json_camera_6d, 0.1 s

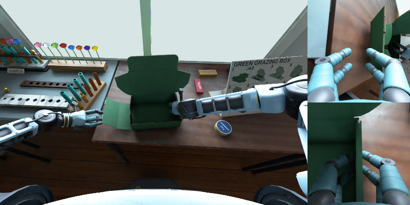R 128 27 697, -4 2 100, 100 -6 4, 2, tips 19 -9 130, 19 10 131, -19 10 131, -19 -8 130. L -274 81 638, 67 4 74, 66 -48 -58, 29, tips 18 23 131, 19 -23 131, -19 -23 131, -19 23 131. Base. Head 0 54. Camera 617, 0 -59 -81
{"right": {"position": [0.128, 0.027, 0.697], "rotation": [-0.060, -0.998, 0.014, 0.997, -0.059, 0.040], "gripper": 0.002, "thumb": [0.019, -0.009, 0.130], "index": [0.019, 0.010, 0.131], "middle": [-0.019, 0.010, 0.131], "ring": [-0.019, -0.008, 0.130]}, "left": {"position": [-0.274, 0.081, 0.638], "rotation": [-0.326, -0.878, 0.350, 0.663, -0.476, -0.578], "gripper": 0.029, "thumb": [0.018, 0.023, 0.131], "index": [0.019, -0.023, 0.131], "middle": [-0.019, -0.023, 0.131], "ring": [-0.019, 0.023, 0.131]}, "base": [0.000, 0.000, 0.000], "head": [0.001, 0.942]}

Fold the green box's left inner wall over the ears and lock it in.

{"right": {"position": [0.128, 0.028, 0.699], "rotation": [-0.058, -0.998, 0.016, 0.997, -0.058, 0.043], "gripper": 0.000, "thumb": [0.019, 0.018, 0.112], "index": [0.019, -0.031, 0.098], "middle": [-0.019, -0.031, 0.098], "ring": [-0.019, 0.031, 0.098]}, "left": {"position": [-0.230, 0.060, 0.627], "rotation": [-0.358, -0.854, 0.378, 0.560, -0.520, -0.644], "gripper": 0.029, "thumb": [0.019, 0.022, 0.131], "index": [0.019, -0.023, 0.131], "middle": [-0.019, -0.024, 0.131], "ring": [-0.019, 0.023, 0.131]}, "base": [0.000, 0.000, 0.000], "head": [0.002, 0.942]}
